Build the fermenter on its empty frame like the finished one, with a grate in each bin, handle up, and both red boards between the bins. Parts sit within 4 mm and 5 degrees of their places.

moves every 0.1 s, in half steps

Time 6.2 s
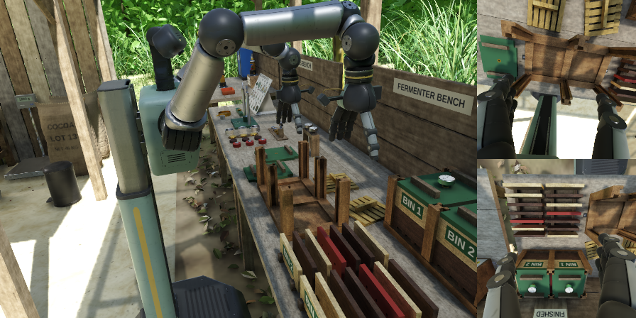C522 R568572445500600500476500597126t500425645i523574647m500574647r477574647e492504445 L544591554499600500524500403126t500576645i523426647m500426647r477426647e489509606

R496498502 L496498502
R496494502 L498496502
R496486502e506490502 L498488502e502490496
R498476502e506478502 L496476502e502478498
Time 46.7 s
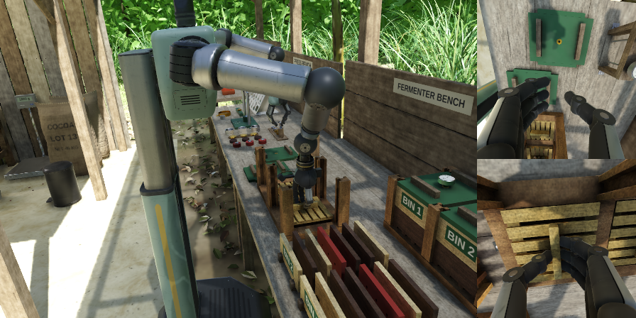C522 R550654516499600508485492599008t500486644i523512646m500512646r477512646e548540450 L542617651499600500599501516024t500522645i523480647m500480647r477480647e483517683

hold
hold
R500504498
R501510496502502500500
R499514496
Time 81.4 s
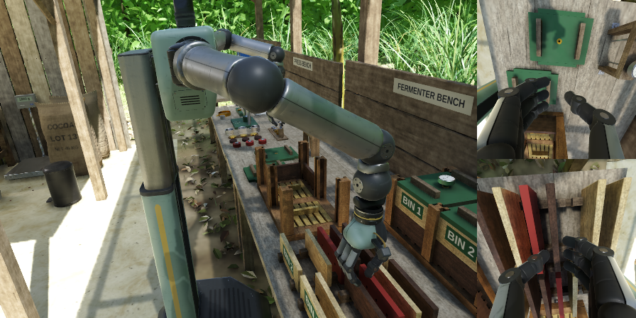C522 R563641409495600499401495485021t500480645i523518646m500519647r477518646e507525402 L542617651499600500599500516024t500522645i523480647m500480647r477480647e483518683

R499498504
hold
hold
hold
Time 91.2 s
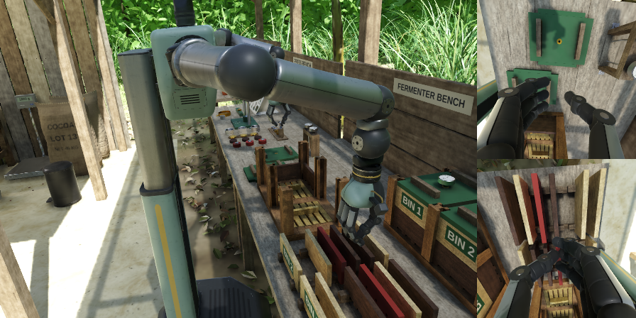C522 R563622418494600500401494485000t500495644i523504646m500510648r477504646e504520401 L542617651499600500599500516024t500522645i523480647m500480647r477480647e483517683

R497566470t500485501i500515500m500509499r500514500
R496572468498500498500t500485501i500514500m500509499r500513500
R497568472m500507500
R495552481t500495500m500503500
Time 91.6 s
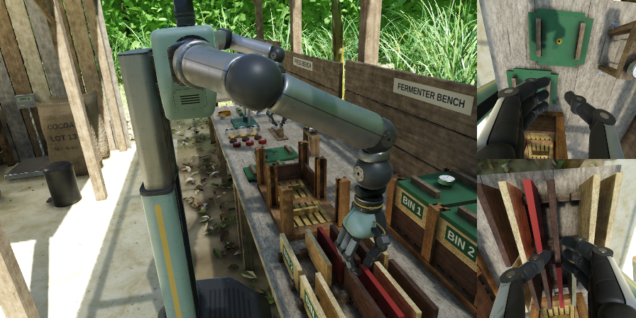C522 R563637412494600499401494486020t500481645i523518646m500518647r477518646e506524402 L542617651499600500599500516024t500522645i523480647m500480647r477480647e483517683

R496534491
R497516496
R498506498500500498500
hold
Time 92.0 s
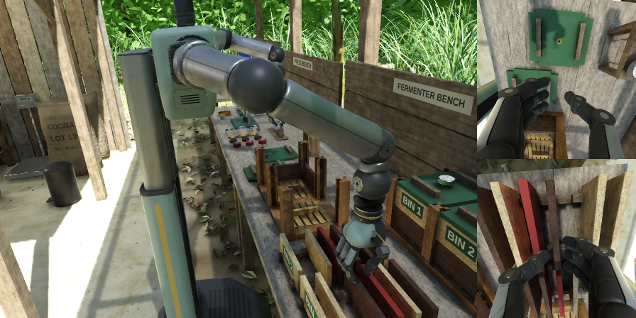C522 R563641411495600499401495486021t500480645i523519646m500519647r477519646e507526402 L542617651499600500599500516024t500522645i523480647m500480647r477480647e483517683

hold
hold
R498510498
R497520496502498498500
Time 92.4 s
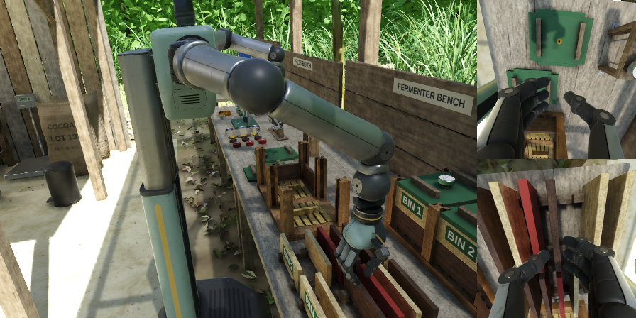C522 R563642411495600499401495485021t500480645i523519646m500519647r477519646e507526402 L542617651499600500599500516024t500522645i523480647m500480647r477480647e483517683

R497526496
R500526498
R500524500
R498518500t500501500i500499500m500498500r500499500
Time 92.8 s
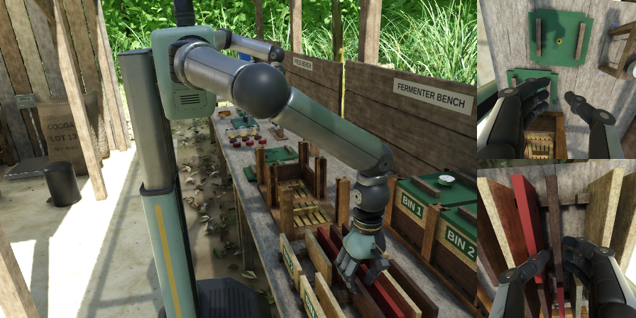C522 R563648410496600500401496485021t500480645i523519646m500519647r477519646e509529404 L542617651499600500599500516024t500522645i523480647m500480647r477480647e483517683

R496510501t500504500i500496500m500495500r500496500
R498506500
Rt500504500i500496500m500495500r500496500
Rt500504500i500496500m500495500r500496500
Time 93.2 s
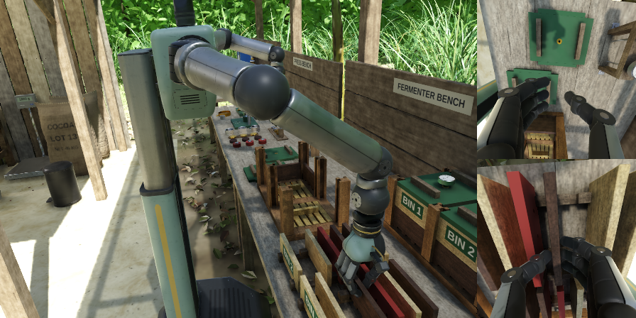C522 R563649410496600500401496485013t500484645i523515646m500514647r477515646e510529404 L542617651499600500599500516024t500522645i523480647m500480647r477480647e483517683

Rt500504500i500496500m500495500r500496500
Rt500499500i500496500m500500499r500496500
Rt500501500i500501500m500498499r500501500
Rt500512495i500495498m500493497r500495498
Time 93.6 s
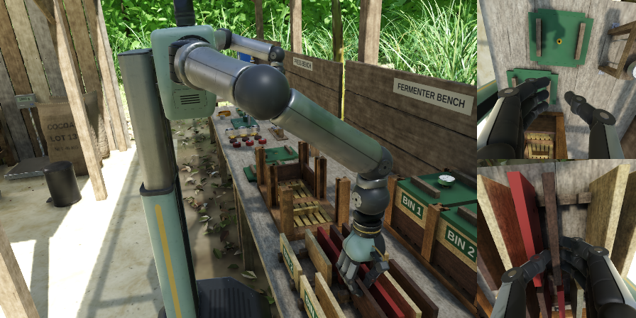C522 R563649410496600500401496485012t500483645i523513647m500513646r477513647e510529404 L542617651499600500599500516024t500522645i523480647m500480647r477480647e483517683

Rt500524488i500490495m500487495r500490495
Rt500531482i500484493m500482493r500484493
Rm500482492
hold
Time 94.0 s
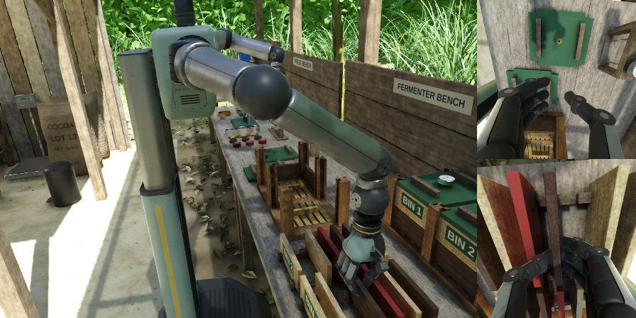C522 R563649410496600500401496485008t500487644i523512646m500512646r477512646e510529404 L542617651499600500599500516024t500522645i523480647m500480647r477480647e483517683

R498494500t500528484
R498478500e498484498
R498458500
R498432500
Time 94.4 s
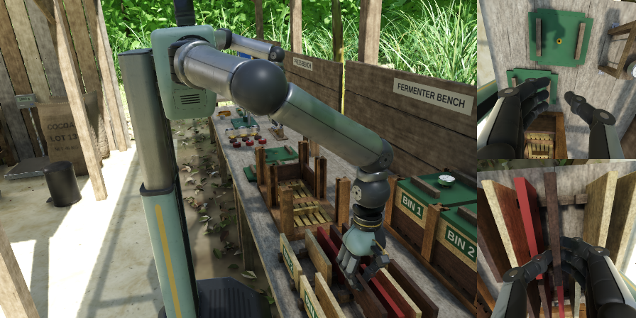C522 R563645410496600500401496485008t500487644i523512646m500512646r477512646e508527403 L542617651499600500599501516024t500522645i523480647m500480647r477480647e483517683

R498408502
R496398513
R495400527
R491414554
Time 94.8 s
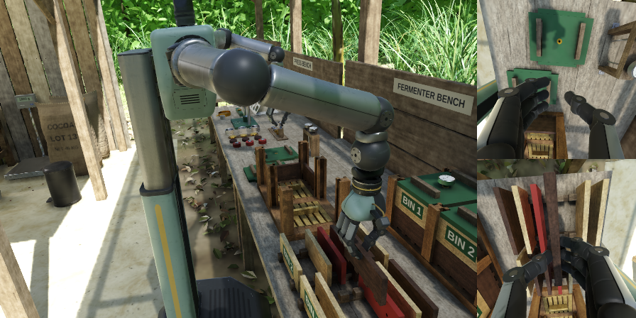C522 R563622414496600500401497485007t500487644i523512646m500512646r477512646e501521399 L542617651499600500599500516024t500522645i523480647m500480647r477480647e483517683

R490430579
R486442592
R485450596498500500500
R483452598e533476516
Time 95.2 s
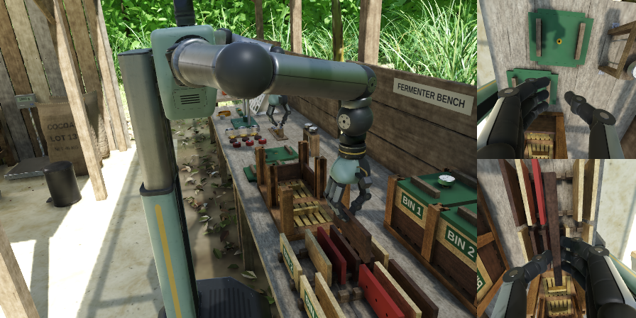C522 R560612431496600499401496485007t500487644i523512646m500512646r477512646e502518400 L542617651499600500599501516024t500522645i523480647m500480647r477480647e483517683

R483450598e538462520
R479452597e543454527
R478456595498500500500e551456534
R479460597e556450543
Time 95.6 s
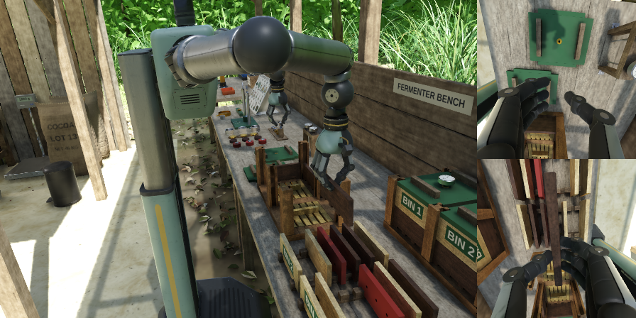C522 R556601456497600498401496485007t500487644i523512646m500512646r477512646e511510405 L542617651500600500599500516024t500522645i523480647m500480647r477480647e483517683

R475466600e558448551
R473472600e559456557
R473478600498502500500e564458564
R471484603e566456576
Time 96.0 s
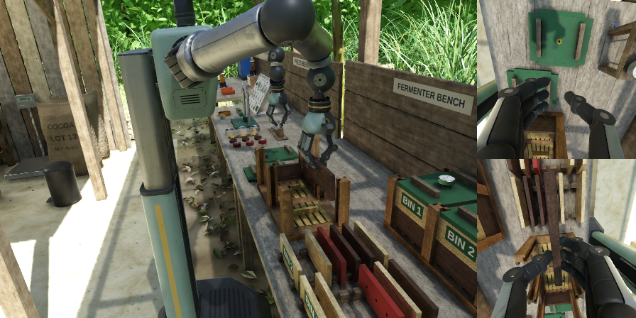C522 R552596475496600496401496485007t500487644i523512646m500512646r477512646e524499417 L542617651499600500599501516024t500522645i523480647m500480647r477480647e483517683

R469488603e563464582
R468494603500500500500e562474585
R465498602e559482591
R465498602500500500500e556488598
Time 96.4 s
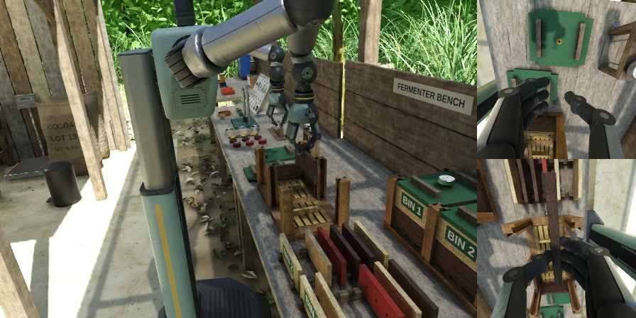C522 R545594501496600495401496485007t500487644i523512646m500512646r477512646e538492436 L542617651499600500599501516024t500522645i523480647m500480647r477480647e483517683

R465496600e548492601
R463496600500500500500e541494604
R459498601e534496612
R461498598500500500500
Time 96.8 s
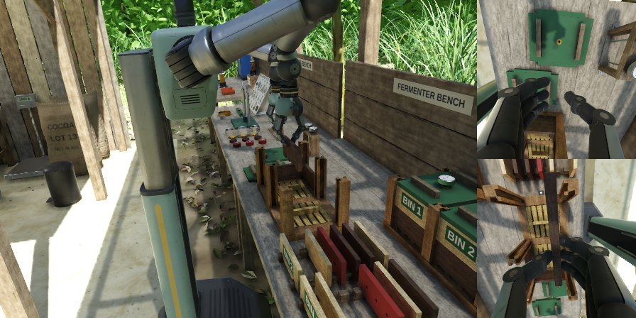C522 R537594524496600494401496485007t500487644i523512646m500512646r477512646e547490459 L542617652499600500599501516024t500522645i523480647m500480647r477480647e483517683

R458498597t500527484i500484493m500481491
R456498597498500500500
R456496597
R456496595
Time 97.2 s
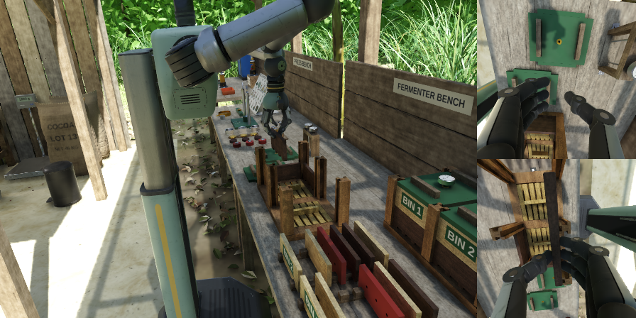C522 R528594545496600493401495485007t500487644i523512646m500512646r477512646e550491484 L542617652499600500599501516024t500522645i523480647m500480647r477480647e483517683

R454498594e486502604
R455504587500500500500
R459508576
R470516550
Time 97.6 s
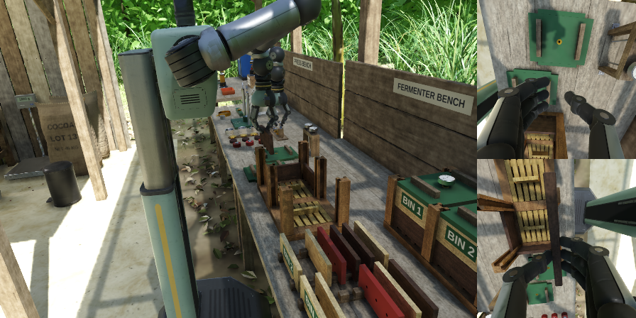C522 R519595564496600492401495485007t500487644i523512646m500512646r477512646e547493506 L542617652499600500599500516024t500522645i523480647m500480647r477480647e483517683

R486520523
R495516507
hold
hold
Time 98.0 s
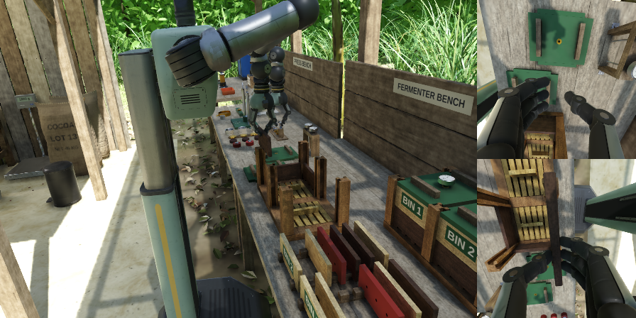C522 R518598566496600493401495485007t500487644i523512646m500512646r477512646e547496510 L542617651499600500599501516024t500522645i523480647m500480647r477480647e483517683

R498498498
hold
hold
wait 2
Rt500527485
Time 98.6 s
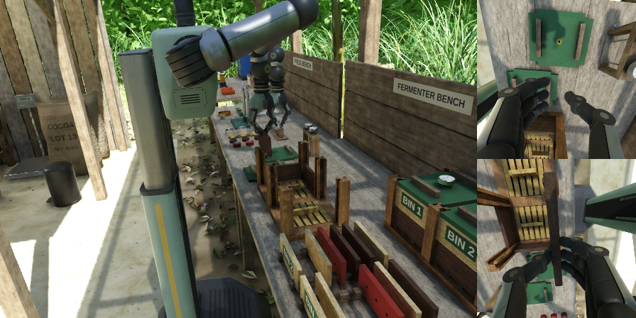C522 R518598566496600493401495485007t500487644i523512646m500512646r477512646e547496510 L542617652499600500599501516024t500522645i523480647m500480647r477480647e483517683

R497498496
R497498494
hold
hold
hold
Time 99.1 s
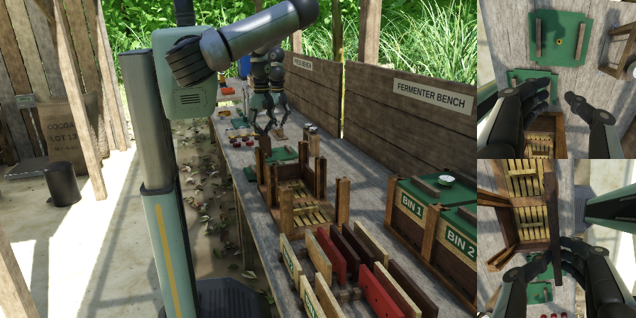C522 R518598566496600493401495485007t500487644i523512646m500512646r477512646e547496510 L542617651499600500599501516024t500522645i523480647m500480647r477480647e483517683

R496512499498500500500
R496524499496498503500
R496526499
R498522498
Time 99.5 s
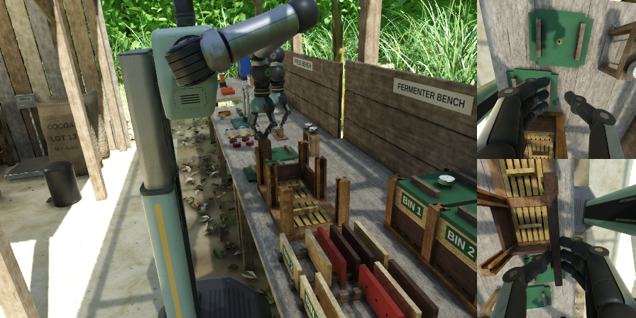C522 R518603566494599491401493485007t500487644i523512646m500512646r477512646e547498511 L542617652499600500599501516024t500522645i523480647m500480647r477480647e483517683

R496522503
R495522507
R498524500504500499500
R499520496508500501500
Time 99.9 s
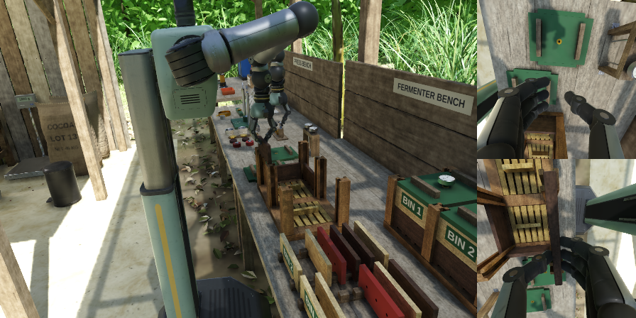C522 R518607567494599491401493485007t500487644i523512646m500512646r477512646e547502513 L542617651499600500599500516024t500522645i523480647m500480647r477480647e483517683

R499512496
hold
hold
R496498501
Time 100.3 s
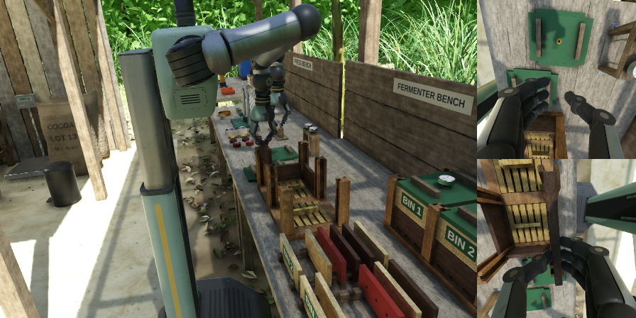C522 R518610566494600494401493485007t500487644i523512646m500512646r477512646e548503511 L542617651499600500599501516024t500522645i523480647m500480647r477480647e483517683

R496500499
R497518496504500501500
R499540492508500501500
R499566494t500526486m500480491
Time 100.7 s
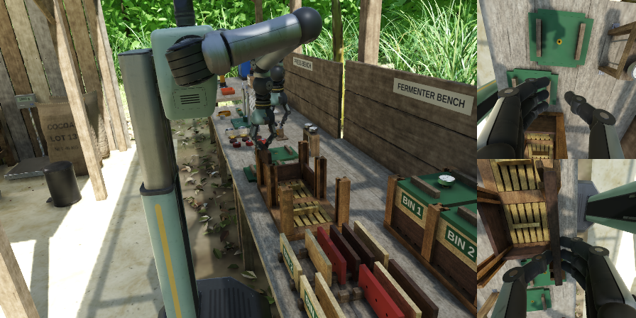C522 R518614565494600497401493484007t500487644i523512646m500512646r477512646e549507510 L542617652500600500599500516024t500522645i523480647m500480647r477480647e483517683

R497588496e504556513
R496600499e504580513
R496600501502500500500e502610500
R498582500e500602490
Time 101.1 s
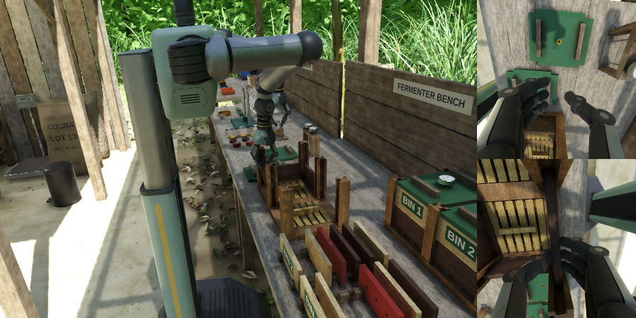C522 R518635565494600498401493484007t500487644i523512646m500512646r477512646e550525511 L542617652499600500599501516024t500522645i523480647m500480647r477480647e483517683

R498558500e496576491
R496538501e495556493
R496522501e495538495
R498510500
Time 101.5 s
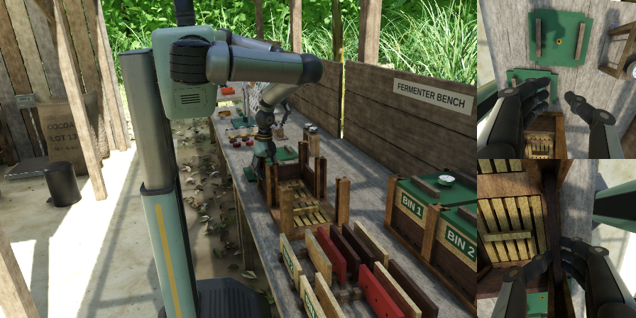C522 R518645565494600498401493485007t500486644i523512646m500512646r477512646e549537509 L542617651500600500599500516024t500522645i523480647m500480647r477480647e483517683

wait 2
Rt500514494i500492497m500490496r500492497
R498496500t500501500i500499500m500499500r500499500
Rt500499500i500501500m500501500r500501500
hold
Rt500500499i500501500m500501500r500501500
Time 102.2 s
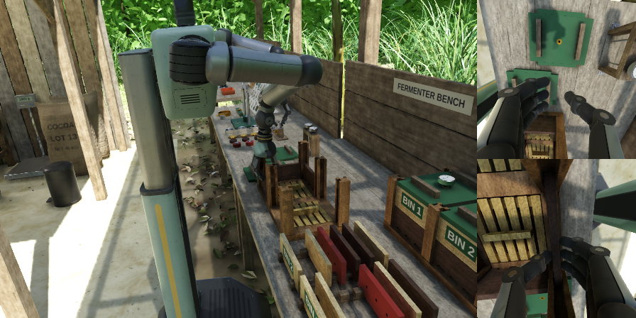C522 R518646565494600498401494485012t500484644i523514646m500514647r477513646e549538509 L542617652499600500599501516024t500522645i523480647m500480647r477480647e483517683

R498494498t500500499i500501500r500501500
R498480498t500497500i500504500m500503500r500504500
R498460498t500497500i500503500r500503500
R497434496
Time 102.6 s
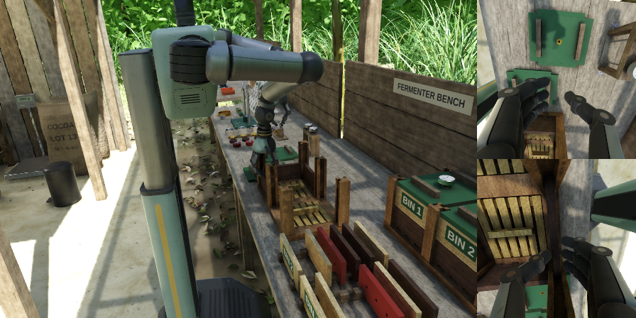C522 R518640565494600498401493485016t500482644i523517646m500516647r477516646e550535509 L542617652499600500599501516024t500522645i523480647m500480647r477480647e483517683

R497412496i500502500m500503500r500502500
R500400498e509432492
R501398496t500499500e504408497 Le502504500
R503408483r500501500e503412485
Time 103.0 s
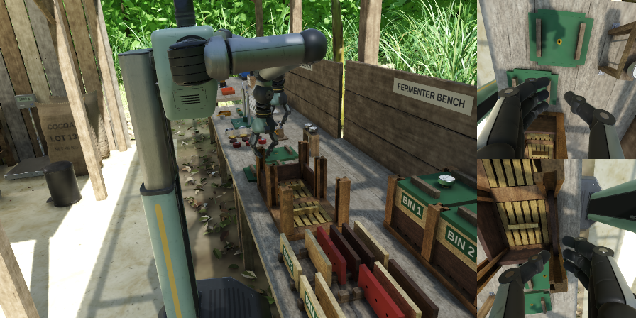C522 R518618565494600499401494484020t500481644i523518646m500518647r477518646e552520507 L542617652499600500599501516024t500522645i523480647m500480647r477480647e483518683

R508426466t500499501e503418469
R518454440e505434448
R528474418e511458423
R534490403e513480402
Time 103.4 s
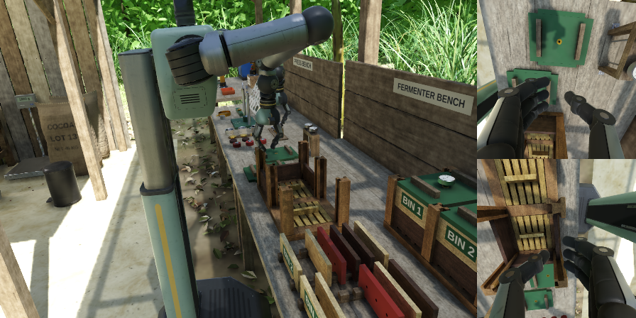C522 R522610554494600498401494484021t500480645i523518646m500518647r477518646e553506495 L542617652500600500599500516024t500522645i523480647m500480647r477480647e483517683

R535498398
R535498398
R533498399
R533498401
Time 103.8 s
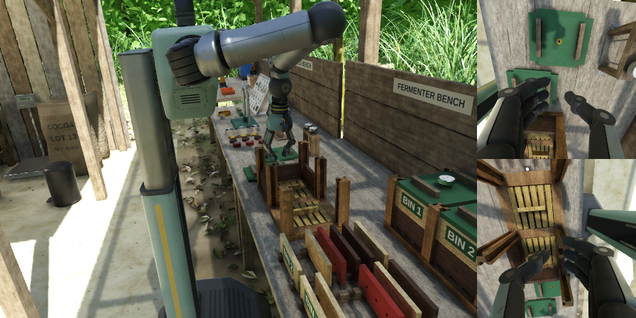C522 R531609529494600499401494484021t500480645i523518646m500518647r477518646e554504471 L542617651499600500599501516024t500522645i523480647m500480647r477480647e483517683

R535500398
R535500398e470490398
R535498398e463500393
R535498398e456512392
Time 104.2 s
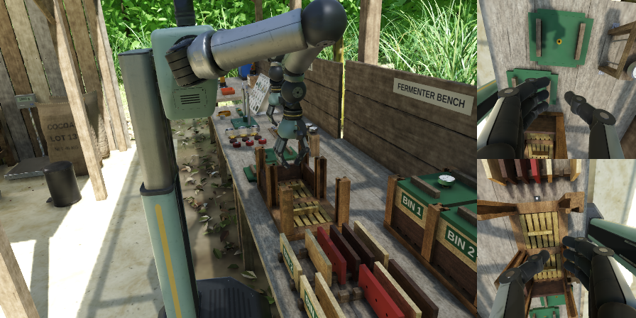C522 R539609507494600499401494484021t500480645i523518646m500518647r477518646e547503446 L542617651500600500599500516024t500522645i523480647m500480647r477480647e483518683

R533500399500502498500e450510399
R535498398e444502412
R535498398e439502417
R535502400e440508427
